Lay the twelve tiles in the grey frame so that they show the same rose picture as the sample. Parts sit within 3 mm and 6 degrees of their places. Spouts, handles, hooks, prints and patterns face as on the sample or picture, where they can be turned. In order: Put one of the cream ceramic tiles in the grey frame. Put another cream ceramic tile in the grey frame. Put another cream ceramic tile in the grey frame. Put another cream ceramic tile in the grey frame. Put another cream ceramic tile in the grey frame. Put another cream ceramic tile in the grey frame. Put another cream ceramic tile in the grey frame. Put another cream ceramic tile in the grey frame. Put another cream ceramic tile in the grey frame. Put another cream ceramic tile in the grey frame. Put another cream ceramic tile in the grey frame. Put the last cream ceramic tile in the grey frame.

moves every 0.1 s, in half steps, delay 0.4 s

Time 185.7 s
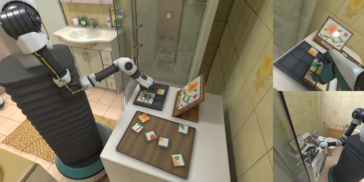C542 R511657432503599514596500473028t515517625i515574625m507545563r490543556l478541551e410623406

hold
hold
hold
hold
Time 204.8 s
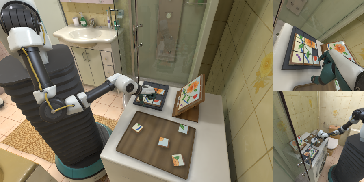C542 R514655395519598501581483557038t515510625i515583625m507543574r490540566l478540559e414610347

R589508421533558515500
R591508425530558516500
R588510434524554515500
R583512445520550513500
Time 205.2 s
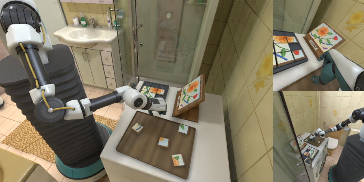C542 R528657379512597521597483519038t515511625i515583625m507543574r490540566l479540559e422602341

R571514457514542511500
R560514467510536511500
R540512480505524508500
R521508492502514504500
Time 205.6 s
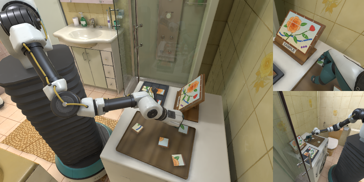C542 R545659366513593534598493481038t515511625i515583625m507543574r490540566l479540559e435602351

R506504499
hold
R496496502
hold
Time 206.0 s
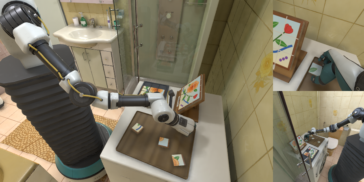C542 R555662361514592537593500464038t515511625i515583625m507543574r490540566l479540559e446600361

hold
hold
hold
hold
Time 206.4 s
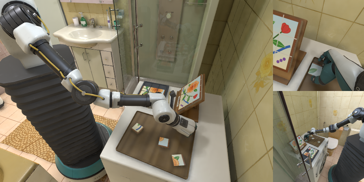C542 R555662361515592537593500463038t515511625i515583625m507543574r490540566l479540559e446600362

hold
R495506504
R495516504
R495520504
R496514502
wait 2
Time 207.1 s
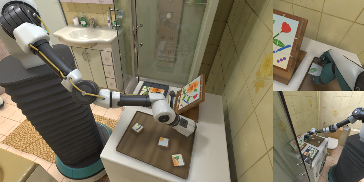C542 R555664361514592537593500463038t515511625i515583625m507543574r490540566l479540559e447600363

Rt499500500
hold
hold
Rt499511500i500488500
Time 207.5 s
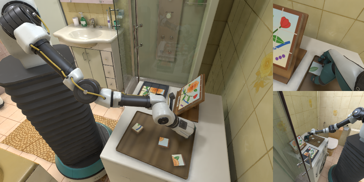C542 R555666361514592537593500463038t516510625i515583625m507543574r490540566l479540559e448600364

R497498501
Rt499511500i500488500
R497498501t499499500i500498500
R496492502t499504499i501493499r500500499l500500499
R496486502t500510498i502488497m500500497r500500497l500500497
R496472502t500515498i501485497
R494462501i501487497m500500497r500500497
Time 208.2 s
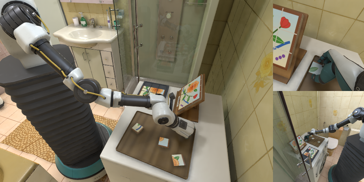C542 R555666361515592537593500463029t516516625i515575626m507543574r490540566l479540559e448600365

R488462504t501517497i501486497m500500497r500500497l500500498
R478470510499500502500m500500497l501500498
R460476520m500500497r500500497l501501498
R441478532501500503500t501515498m500500497r500500497l500501498
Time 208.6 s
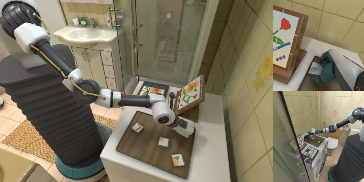C542 R555663361514592537593500463028t515515625i515573625m507543571r490540564l479540557e446600362

R422480543502498504500
R411480553i502485497m500500497r500501497l500500498
R404482565502498504500
R401482573504498505500t502516497m500501498l500501498
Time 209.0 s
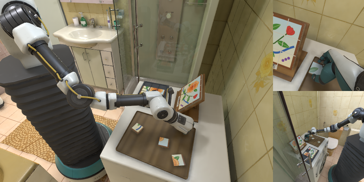C542 R550658363514592536593501463028t515516624i515574625m507543568r491540561l479540555e438603355

R405484582503498507500m500501498r499501499
R413488592505498508500
R432490606504498509500
R456494616504498509500t501515498m500501499r500501499
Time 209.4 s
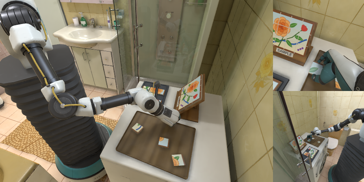C542 R533655373512592537593503464028t515516624i515573625m507543565r491541557l479540552e424604344

R495498622504496509500
R528504618504496509500
R560512608504496509500
R574520593503498507500
